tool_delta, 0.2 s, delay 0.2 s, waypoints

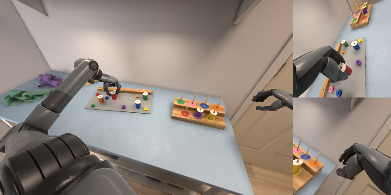R 526 369 396, -18 87 47, 7 -46 88, 23, tips 17 27 123, 25 66 125, 6 66 125, -14 67 121. L -205 433 562, 0 100 -1, -86 -1 -52, 29, tips 17 -23 124, 25 -67 125, 6 -68 125, -13 -41 60. Base. Head 41 40. Camera 548, 0 64 77, 100 0 0

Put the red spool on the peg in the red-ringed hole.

R500501501500500500499t500501500i500500500m500500500r499500500 L503496485500500500486t501495499i500504499m500502500r500500500 B500500501 E500500
